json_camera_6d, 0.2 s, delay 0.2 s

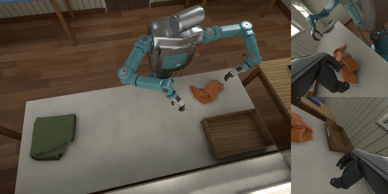R 218 64 1146, -3 45 89, 83 51 -23, 40, tips 15 19 125, 22 74 125, 4 74 125. L 675 -157 1324, -3 45 89, 90 -37 22, 46, tips 15 -16 125, 21 -77 125, 5 -77 126. Base. Camera 1208, 3 -45 -89
{"right": {"position": [0.218, 0.064, 1.146], "rotation": [0.554, -0.738, 0.385, 0.832, 0.506, -0.228], "gripper": 0.040, "thumb": [0.015, 0.019, 0.125], "index": [0.022, 0.074, 0.125], "middle": [0.004, 0.074, 0.125]}, "left": {"position": [0.675, -0.157, 1.324], "rotation": [-0.427, -0.815, 0.392, 0.904, -0.368, 0.219], "gripper": 0.046, "thumb": [0.015, -0.016, 0.125], "index": [0.021, -0.077, 0.125], "middle": [0.005, -0.077, 0.126]}, "base": [0.000, 0.000, 0.000]}

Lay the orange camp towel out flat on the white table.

{"right": {"position": [0.217, 0.064, 1.146], "rotation": [0.554, -0.738, 0.386, 0.832, 0.506, -0.227], "gripper": 0.040, "thumb": [0.015, 0.019, 0.125], "index": [0.022, 0.073, 0.125], "middle": [0.004, 0.074, 0.125]}, "left": {"position": [0.683, -0.146, 1.357], "rotation": [-0.455, -0.802, 0.386, 0.890, -0.395, 0.228], "gripper": 0.048, "thumb": [0.015, -0.015, 0.125], "index": [0.021, -0.078, 0.125], "middle": [0.005, -0.078, 0.126]}, "base": [0.000, 0.000, 0.000]}
